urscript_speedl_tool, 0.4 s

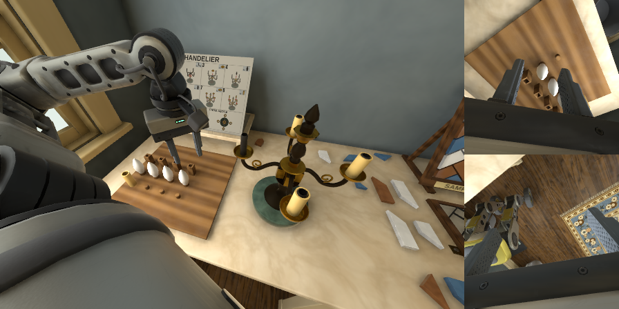R 439 69 -145, 0 100 0, 80 0 -60, 110. L -108 261 275, 0 100 1, -88 1 -48, 44. Base. Head 36 44. Camera 510, 0 69 72, 100 0 0

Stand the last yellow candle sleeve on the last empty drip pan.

speedl(in_tool([0.000, 0.000, 0.000, 0.00, 0.00, 0.00]), a=5) # right
rq_move(0) # right
speedl(in_tool([-0.158, 0.157, 0.095, 0.01, 0.01, 0.00]), a=5) # left
rq_move(152) # left
set_base([0.000, 0.000, 0.000])
set_head([0.00, 0.00])
